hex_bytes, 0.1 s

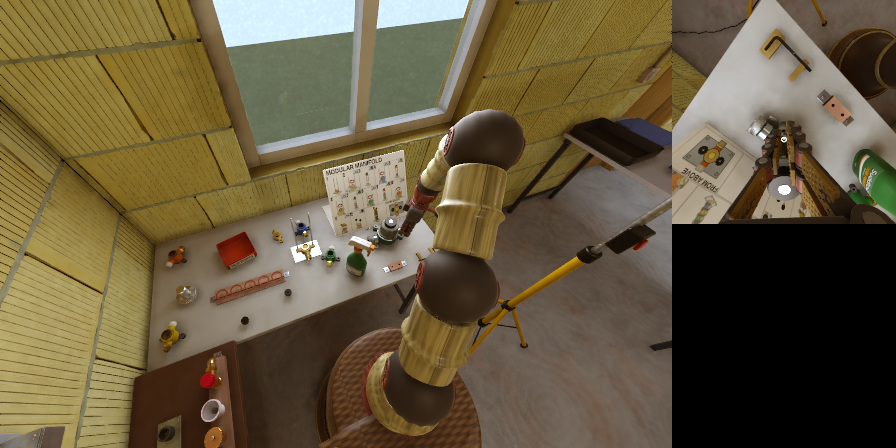R 288 838 614, -8 100 4, -41 1 -91, 8. Base. Camera 943, 0 79 61, 100 0 0

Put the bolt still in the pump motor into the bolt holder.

8378B87CD800800800FFF800800800
